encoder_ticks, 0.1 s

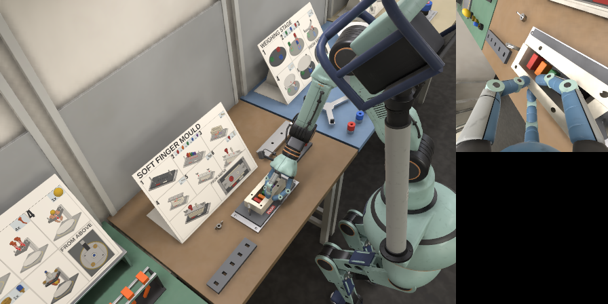R joints -11 17 137 -90 -43 -164, 304 242 62, 5 72 -69, 4 -69 -72, 14, tips 0 -12 145, 13 8 146, -15 8 146. Torso joints 161. Base. Camera -185 866 1146, 50 -47 -73, -77 -63 -12
1928,2240,3610,1019,1563,177,14,0,-12,145,13,8,146,-15,8,146,161,0,0,2048

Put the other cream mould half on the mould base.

1928,2241,3610,1022,1563,175,0,0,-12,145,8,7,144,-10,6,144,161,0,0,2048
